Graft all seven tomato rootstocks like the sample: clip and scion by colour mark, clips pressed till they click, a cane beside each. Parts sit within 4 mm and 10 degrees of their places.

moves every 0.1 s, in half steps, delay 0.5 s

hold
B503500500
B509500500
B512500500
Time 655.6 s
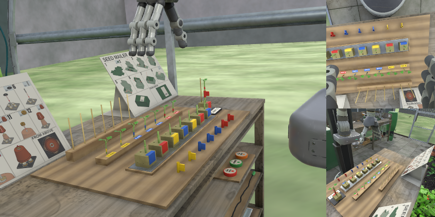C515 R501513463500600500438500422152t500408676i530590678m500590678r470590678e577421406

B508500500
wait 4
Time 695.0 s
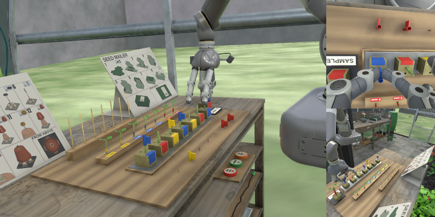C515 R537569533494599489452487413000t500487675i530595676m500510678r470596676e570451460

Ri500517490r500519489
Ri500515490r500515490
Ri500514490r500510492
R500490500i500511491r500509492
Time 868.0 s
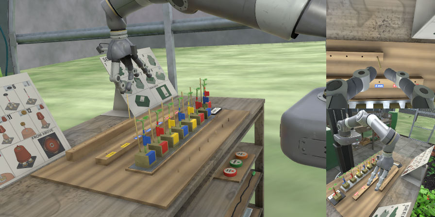C515 R462552530500600509548493587014t500480676i530625657m500517678r470625657e519479443

R499506502
hold
hold
hold
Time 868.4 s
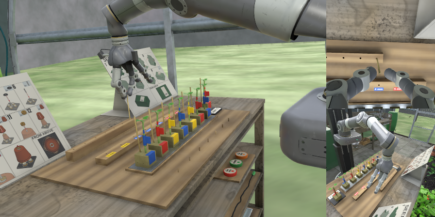C515 R463559530500600508548493587014t500480676i530625657m500517678r470625657e519482444

Rt500504500m500495500
Rt500505500
Rt500505500m500494500
Rt500505500m500494500
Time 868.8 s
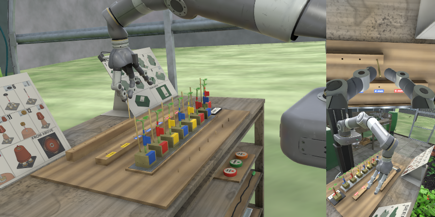C515 R462560530500600508548493587014t500480676i530625657m500517678r470625657e519482444

Rt500505500m500494500
Rt500502500m500499500
Rt500503498i500499501m500495497r500498502
Rt500503498i500495504m500493496r500493506
Rt500505498i500493506m500492497
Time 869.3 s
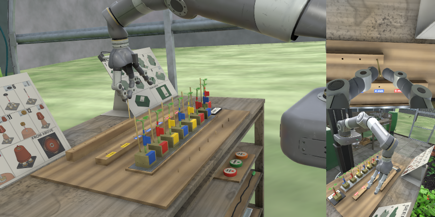C515 R462560530500600508548493587004t500485676i530625657m500512678r470625657e519482444

Ri500493506r500492506
Ri500492506r500492506
Ri500493505r500492506
Rr500492505
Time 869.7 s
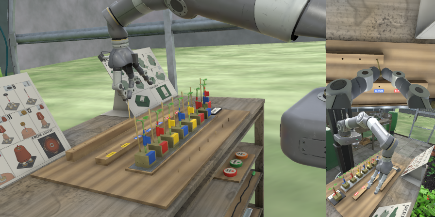C515 R462560530500600508548493587000t500486676i530625657m500510678r470624658e519482444

R501496498i500495503
R501492498i500495503r500496502
R500488500i500495503r500497502
R500484500i500496502
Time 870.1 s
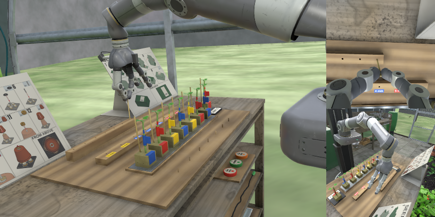C515 R462560530500600508548493587000t500487676i530614666m500510678r470613666e519482444

R500480500
R500480500
hold
hold
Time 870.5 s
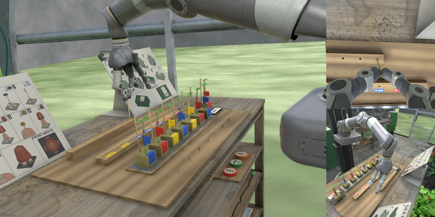C515 R463559530500600508548493587000t500487676i530609669m500510678r470607670e519482444

hold
R500490500
R500482500
R502476501
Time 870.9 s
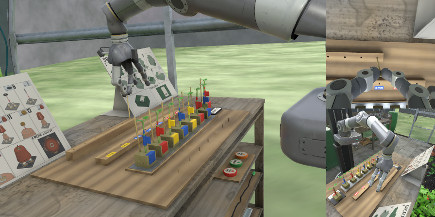C515 R462555530500600508548493587000t500487676i530605671m500510678r470605671e519481444

R507472500
R538472504
R572476507
R594482510502500501500e519428464
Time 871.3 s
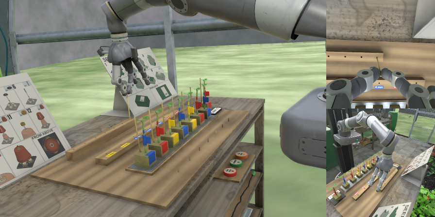C515 R462553530500600508548493587000t500487676i530605671m500510678r470605671e520480444

R600490508
R601496507503500499500
R602498510
R602496510502500497500
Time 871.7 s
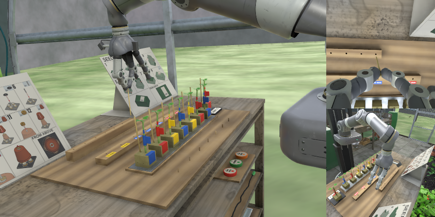C515 R468548531500600508548493587000t500487676i530605671m500510678r470605671e522472441

R603498511502500497500
R602498510503500499500
R602498510
R599502510501500498500
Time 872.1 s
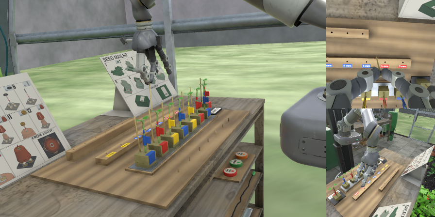C515 R493546533499600510548492587000t500487676i530605670m500510678r470605671e528458435

R588506508501500498500
R563512506
R537516503
R516514501
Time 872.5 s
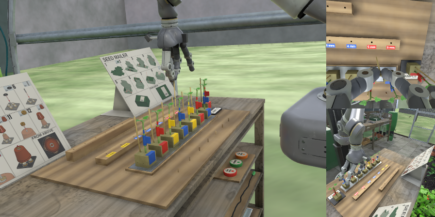C515 R513546534499599512548490587000t500487676i530605670m500510678r470605671e536449434

hold
hold
hold
R501502503
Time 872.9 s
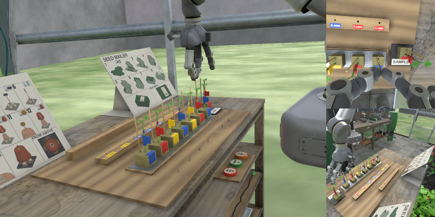C515 R530547536499599512548489587000t500487676i530605670m500510678r470605671e541446435

R499504504
R501506503
R500506500
R500504500
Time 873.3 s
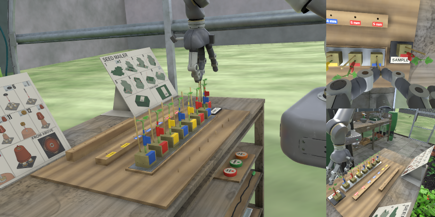C515 R531549536500599512548489587000t500487676i530605670m500510678r470605671e541446435

R500504500
hold
hold
hold
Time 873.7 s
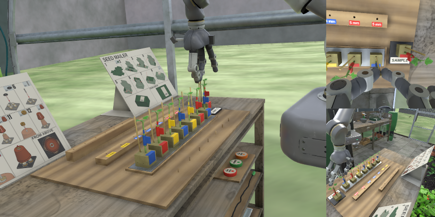C515 R531550536500599512548489587000t500487676i530605670m500510678r470605671e541446436

R498506499503500499500
R497512498
R496516495501502498500
R496518495
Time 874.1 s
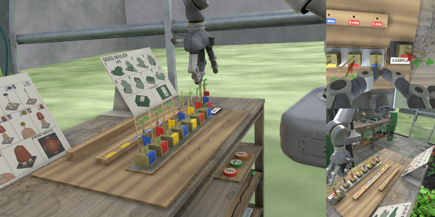C515 R531551537500599512548489587000t500487676i530605670m500510678r470605671e541447436

R498514499e488508497
R500510500e492506497
hold
R501502498
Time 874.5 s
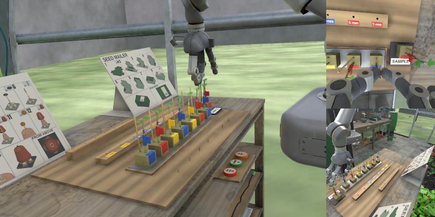C515 R530553536501599514548488587000t500487676i530605670m500510678r470605671e540447436

hold
R500502500
hold
hold
